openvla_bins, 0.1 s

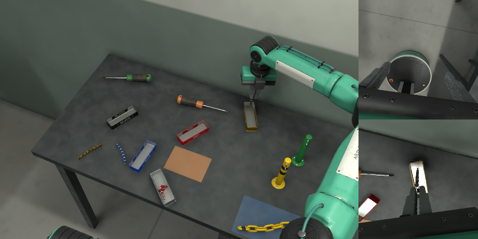R 265 -88 1316, 0 60 80, 100 1 -1, 6. L -201 369 857, 1 61 79, 40 -73 55, 110. Camera 1115, -1 -61 -80

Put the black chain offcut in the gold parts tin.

128 128 129 128 128 128 1 128 128 128 128 128 128 255
